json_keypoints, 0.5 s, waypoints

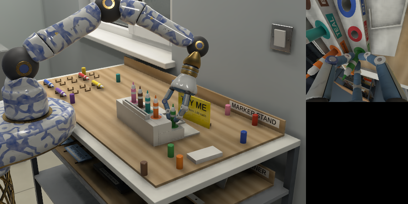R 467 -270 79, -48 -11 -87, 62 -74 -25, 13, tips 0 -16 147, 11 6 145, -13 9 146. Base. Camera -270 -1221 612, 53 77 -37, 82 -57 -2
{"arm": {"points": [524.7, -256.5, 183.9, 456.7, -257.8, 83.6, 477.3, -282.5, 75.4], "thumb": [0.0, -15.5, 146.8], "index": [10.6, 5.6, 145.1], "middle": [-13.5, 9.1, 146.4]}, "base": [0.0, 0.0, 0.000]}

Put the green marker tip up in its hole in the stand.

{"arm": {"points": [524.5, -256.4, 180.4, 456.3, -257.2, 80.1, 477.9, -282.9, 71.7], "thumb": [0.0, -16.7, 146.9], "index": [12.1, 6.1, 145.1], "middle": [-14.5, 9.4, 146.6]}, "base": [-0.1, -0.1, 0.000]}
